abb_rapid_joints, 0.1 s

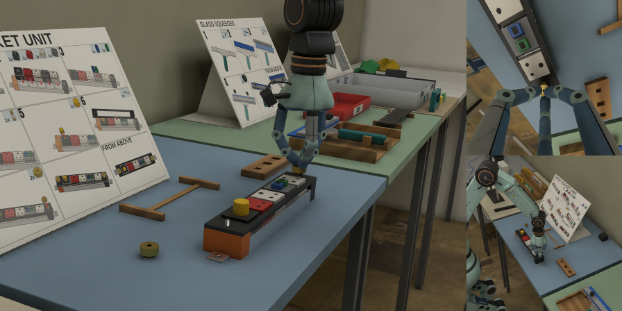R joints 29 19 115 7 37 19, 358 -208 870, 0 0 -100, 61 -79 0, 7, tips 0 -13 145, 7 4 143, -11 8 145. Torso joints 220. Base. Camera 28 750 1145, 42 -87 -26, -89 -45 6
MoveAbsJ [28.6,19.3,115.2,7.3,37.1,18.6], vmax, fine, tool0;
g_MoveTo 7.2;
Set_thumb [0.0,-13.0,144.8];
Set_index [7.1,4.3,142.8];
Set_middle [-10.7,8.2,145.1];
Set_torso [219.7];
Set_base [0.0,0.0,0.0];

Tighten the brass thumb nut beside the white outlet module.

MoveAbsJ [28.3,19.7,115.1,7.4,36.9,46.2], vmax, fine, tool0;
g_MoveTo 0.0;
Set_thumb [0.0,-10.2,143.8];
Set_index [6.6,3.9,142.3];
Set_middle [-5.4,3.0,142.1];
Set_base [0.1,0.0,0.0];
